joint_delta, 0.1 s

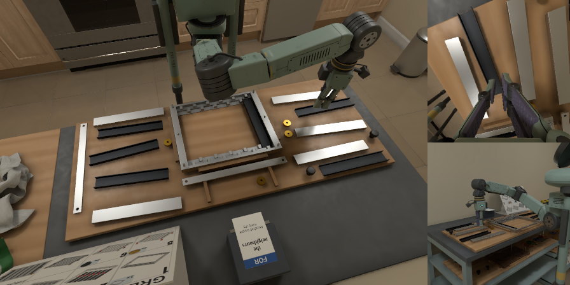R joints 14 109 -74 101 -67 102 21, 578 301 970, -1 -1 -100, 95 -33 -1, 12. Torso joints 583. Base. Camera 1026 -164 1556, -54 12 -84, 24 97 -1

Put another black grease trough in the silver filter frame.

R423492487446473506372500 B500500500
